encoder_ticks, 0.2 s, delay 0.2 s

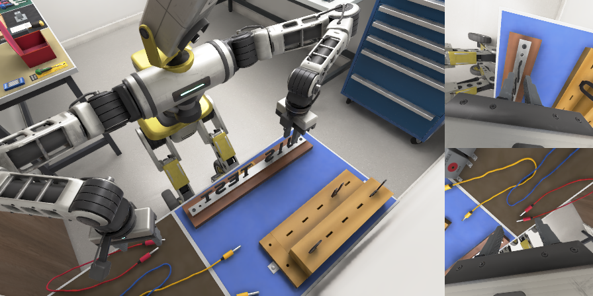R joints 130 69 -117 118 -73 93 72, 364 -300 878, 0 0 -100, -44 -90 0, 66. L joints 113 61 -106 134 101 -86 -18, 311 208 822, 0 0 -100, 100 1 0, 22. Torso joints 238. Base. Camera 631 -213 1439, -53 29 -79, 56 82 -7
3528,2830,717,3388,1217,3112,2869,66,3332,2747,846,3578,3196,1074,1840,22,238,0,0,2048

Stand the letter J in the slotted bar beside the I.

3528,2830,717,3387,1217,3112,2869,66,3427,2809,934,3515,3334,925,1747,70,238,0,0,2048
